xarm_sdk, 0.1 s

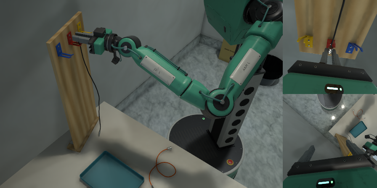R 588 -104 723, 0 0 -100, 0 100 0, 110. L 798 92 613, 83 -56 -1, 56 83 1, 14. Camera 827 993 1163, -22 -68 -70, -96 29 2
right.set_servo_cartesian([587.6, -103.5, 723.5, -180.0, -0.1, 179.9])
right.set_gripper_position(850)
left.set_servo_cartesian([798.3, 92.2, 613.2, 142.5, 89.0, 108.3])
left.set_gripper_position(112)

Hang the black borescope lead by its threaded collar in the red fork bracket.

left.set_servo_cartesian([807.8, 85.9, 609.2, 144.3, 89.0, 110.2])
left.set_gripper_position(0)
